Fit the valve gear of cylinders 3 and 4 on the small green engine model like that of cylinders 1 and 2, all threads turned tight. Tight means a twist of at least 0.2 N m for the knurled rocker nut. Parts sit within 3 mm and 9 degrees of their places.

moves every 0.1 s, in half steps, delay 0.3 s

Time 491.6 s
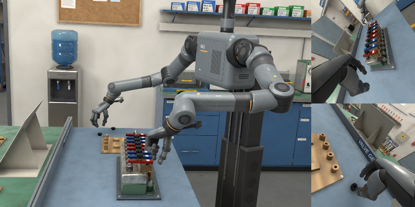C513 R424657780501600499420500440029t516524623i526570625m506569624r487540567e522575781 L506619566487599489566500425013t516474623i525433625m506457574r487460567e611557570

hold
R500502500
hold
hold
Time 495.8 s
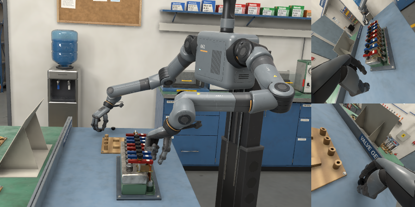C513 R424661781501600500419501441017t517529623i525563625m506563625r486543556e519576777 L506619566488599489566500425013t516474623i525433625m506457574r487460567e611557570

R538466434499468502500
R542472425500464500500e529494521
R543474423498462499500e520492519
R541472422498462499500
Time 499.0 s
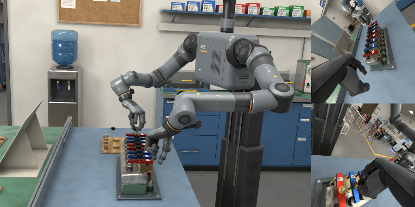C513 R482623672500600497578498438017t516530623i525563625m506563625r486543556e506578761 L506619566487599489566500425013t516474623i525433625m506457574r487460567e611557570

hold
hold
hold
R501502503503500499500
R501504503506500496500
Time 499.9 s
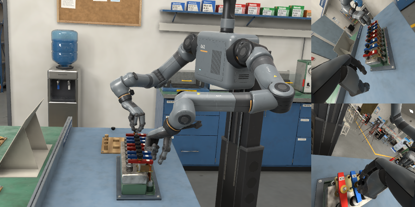C513 R482625673501600499578498438017t516530623i525563625m506563625r486543556e506578761 L506619566487599489566500425013t516474623i525433625m506457574r487460567e611557570

R502508501
R500506500500508500500
R500504500500546500500
R502502501500586500500
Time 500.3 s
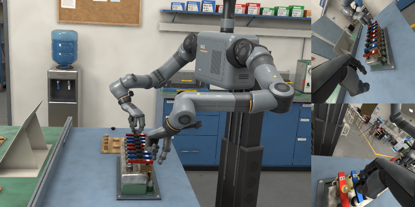C513 R482627673503600500578498438017t516530623i525563625m506563625r486543556e506578760 L506619566487599489566500425013t516474623i525433625m506457574r487460567e611557570

R502502501499606502500e591530555
R502504501499610502500
R502504501500610500500e614542517
R500504500500612500500t502508498m500495498
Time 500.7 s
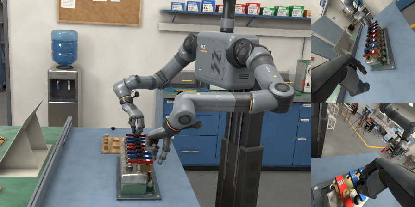C513 R483627673503600500554498416017t516529623i525563625m506563625r486543556e513580766 L506619566487599489566500425013t516474623i525433625m506457574r487460567e611557570

R500504500500612500500
R502504501499610502500
R502504501501612503500
R502504501502612501500e582526416
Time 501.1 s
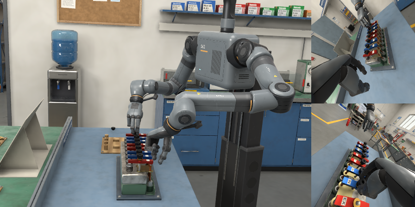C513 R483627672502600498475499403017t516530623i525563625m506563624r486543556e536589769 L506619566487599489566500425013t516474623i525433625m506457574r487460567e611557570

R501504498503610499500e515514443
R500504500502610501500e464510455
R500504500500610500500e440510450
R499502502500612500500e454510421
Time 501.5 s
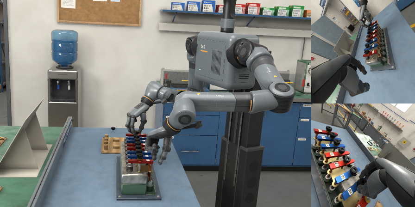C513 R483627672500600498411499454017t517530623i525563625m506563624r486543556e559597753 L506619566487599489566500425013t516474623i525433625m506457574r487460567e611557570

R497502501502610501500
R500502500502604501500e497498389
R503502499502566501500
hold
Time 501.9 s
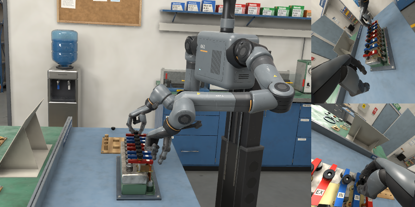C513 R482627672499600498406499533017t517529623i525563625m506562624r486543556e551599741 L506619566487599489566500425013t516474623i525433625m506457574r487460567e611557570

R501502503501504498500
hold
Rt500507498i500497499m500497498
R500502500500498500500t500502500i500499500m500499500e491502509
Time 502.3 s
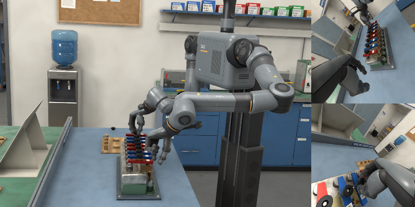C513 R482627672498600500433498574017t517529623i525563625m506563624r486543556e550599726 L506619566487599489566500425013t516474623i525433625m506457574r487460567e611557570

R500502500500496500500t500499500i500501500m500501500e486502515
R501502503500496500500i500501500m500501500
R499502502500488500500t500498500i500502500m500502500e490500520
R500500500501454498500t500498500i500502500m500503500e481502560
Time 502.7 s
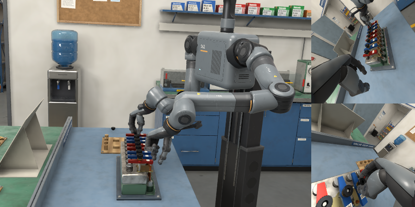C513 R482627672498600500433498574018t517529623i525563625m506563624r486543556e549599726 L506619566487599489566500425013t516474623i525433625m506457574r487460567e611557570

R500498500501418498500
R503500504499402497500i500502500m500502500r500500501
R503498504499398497500r500499504
R502498501501396498500r500499505
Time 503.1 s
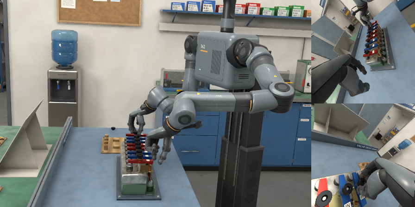C513 R482628672498600500422498562022t517527623i525565625m506565624r486543556e546599733 L506619566487599489566500425013t516474623i525433625m506457574r487460567e611557570

R502498501501398498500r500499505
R500498500501398498500r500499505
R500496500498398499500r500499504
R497496501498398499500r500499503e416420579
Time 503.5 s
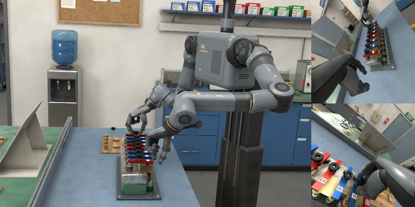C513 R483628672500600500400500491025t517526623i525567625m506567624r487542560e541595757 L506619566487599489566500425013t516474623i525433625m506457574r487460567e611557570

R499496502498398499500
R497498501498396499500
R497498501499396497500r500500501
R496496500499400497500e401408488
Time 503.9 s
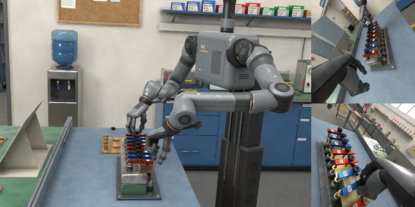C513 R483628673500600501434501425025t517526623i525568625m506567624r487541565e528582776 L506619566487599489566500425013t516474623i525433625m506457574r487460567e611557570

R494496499499408497500
R498496499498440499500
Rm500501500
hold
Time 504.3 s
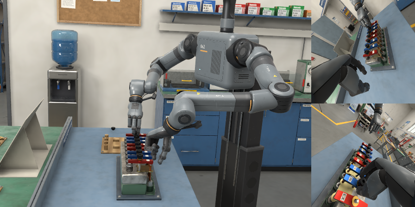C513 R483628673499600501506501400025t517526623i525568625m506568624r487540566e506561780 L506619566487599489566500425013t516474623i525433625m506457574r487460567e611557570

R500498500
hold
hold
hold
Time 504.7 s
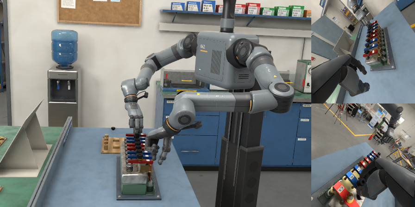C513 R483627673500600500532501405025t517526623i525568625m506568624r487540566e500557777 L506619566487599489566500425013t516474623i525433625m506457574r487460567e611557570

R498500499
R498498499
hold
hold
